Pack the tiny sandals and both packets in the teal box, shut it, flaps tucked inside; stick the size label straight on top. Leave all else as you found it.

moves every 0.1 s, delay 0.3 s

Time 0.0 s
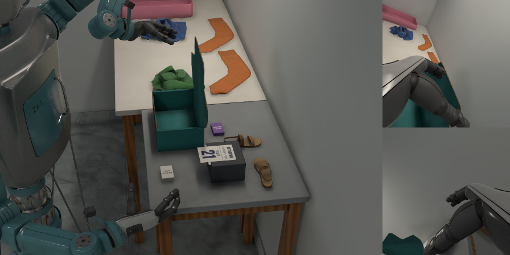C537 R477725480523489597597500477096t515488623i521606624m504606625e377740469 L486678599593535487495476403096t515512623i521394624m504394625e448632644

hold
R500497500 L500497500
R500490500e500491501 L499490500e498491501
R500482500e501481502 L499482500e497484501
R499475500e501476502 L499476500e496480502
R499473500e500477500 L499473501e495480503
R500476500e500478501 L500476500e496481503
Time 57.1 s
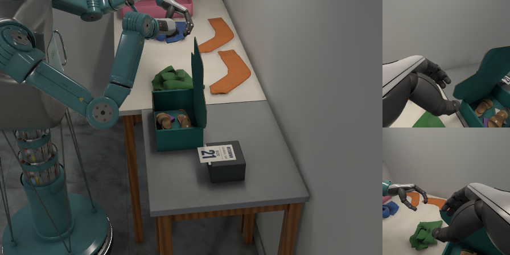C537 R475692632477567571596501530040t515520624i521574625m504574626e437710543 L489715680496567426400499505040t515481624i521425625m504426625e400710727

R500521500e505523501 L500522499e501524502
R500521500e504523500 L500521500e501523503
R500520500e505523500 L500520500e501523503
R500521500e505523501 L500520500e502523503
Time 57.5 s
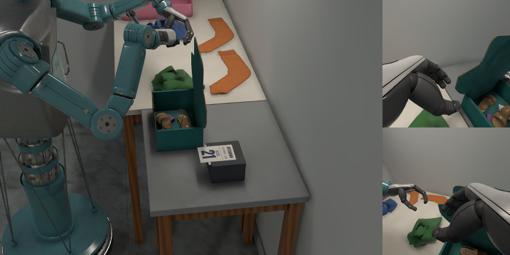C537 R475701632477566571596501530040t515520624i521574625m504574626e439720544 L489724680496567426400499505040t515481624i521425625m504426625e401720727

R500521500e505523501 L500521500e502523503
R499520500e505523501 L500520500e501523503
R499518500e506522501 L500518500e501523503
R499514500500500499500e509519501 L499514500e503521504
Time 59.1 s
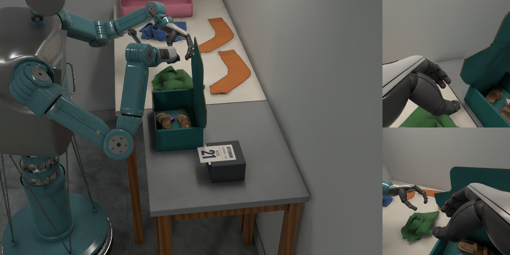C537 R478713630479568570596499529031t515524624i521570625m504570626e448737545 L493738680497562422400501505040t515481624i521426625m504426625e406741728

R532464489494500499500t500507499i500496499m500497499 L539493482484493500500
R535467490494499501500t500501500i500499500m500499500 L531495479486492500500
R537473491494499502500t500505499i500496499m500497499 L521497477488493501500
R536486492495500501500t500499500i500501500m501500500 L512499479491494501500
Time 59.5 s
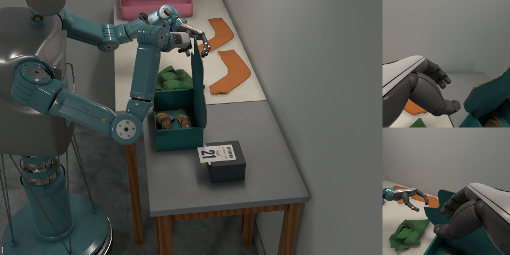C537 R489700626481573565595498530025t515527624i521566625m504566626e454725546 L508734676502547412400502499040t515481624i521426625m504426625e415741721

R532500493497501499500m500501500 L506499484495496501500
R524509494499502498500i500502501 L502500491497498500500
R515511496500502497500 L501500497499499500500
R507507498
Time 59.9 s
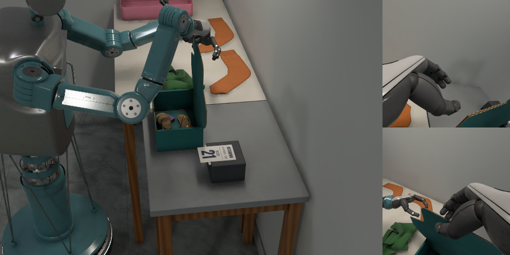C537 R505692622479578559595502531020t515530624i521565625m504565625e459708550 L517732666510532406401500489040t515481624i521426625m504426625e420743711

Rt500499500
R500501500 L499501500
hold
hold
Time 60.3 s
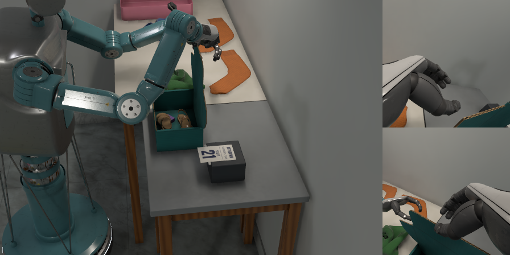C537 R510694621482579559596500530022t515529624i521565626m504566625e459710550 L517732665511531406401500489040t515481624i521426625m504426625e420743711

hold
R498510508
R496520515t500502500i500496500m500497500
R494526519t500504500i500495500m500495500
R494525519
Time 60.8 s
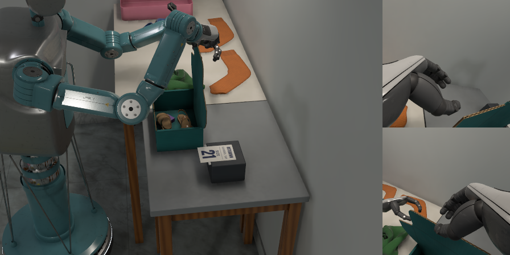C537 R510695621482579559596500529022t515528624i521565626m504566625e459710549 L517732665511531406401500488040t515481624i521426625m504426625e420744711

R495521516t500504500
R497515512t500504499i500496498
R498508506t500500501i500499500
R499503502t500502500i500498500m500499500
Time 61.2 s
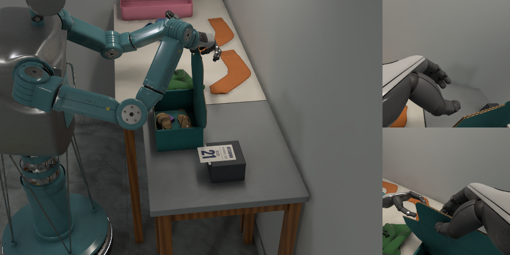C537 R507706629482579559596500529014t515532624i521561626m504561625e457718552 L517732665511531406401500489040t515481624i521426625m504426625e420744711

Rt500506498i500496499m500497499
Rt500503500i500499500m500499500
Rt501511497i500494498m500496499
R500500500t500500501i500498501m500496501
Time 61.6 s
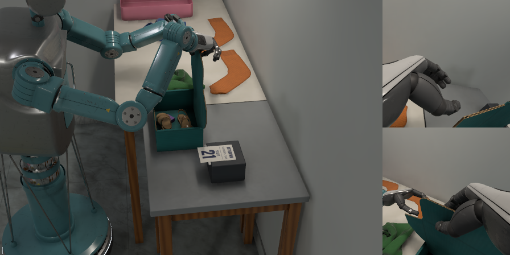C537 R506708631482579559596500529011t515534624i521559625m504560625e457719553 L517732665511531406401500489040t515481624i521426625m504426625e420744711

Ri500497501
Rt499495501i500503500m500496500
Ri500503500m500495500
Rt501511497i499492497m501497498
